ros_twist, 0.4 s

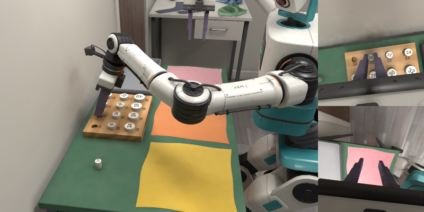R 414 -236 998, -1 9 -100, -98 -18 0, 50. L 639 274 896, 34 6 -94, 17 -98 0, 19. Base. Camera 200 1015 1468, 25 -80 -55, -95 -30 0

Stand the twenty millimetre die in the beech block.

right_twist: {linear: {x: 0.000, y: 0.000, z: 0.000}, angular: {x: 0.00, y: 0.00, z: 0.00}}
right_gripper: {position: 0.050}
left_twist: {linear: {x: 0.000, y: 0.000, z: -0.012}, angular: {x: 0.00, y: 0.00, z: 0.00}}
left_gripper: {position: 0.014}
cmd_vel: {linear: {x: 0.000, y: 0.000}, angular: {z: 0.000}}
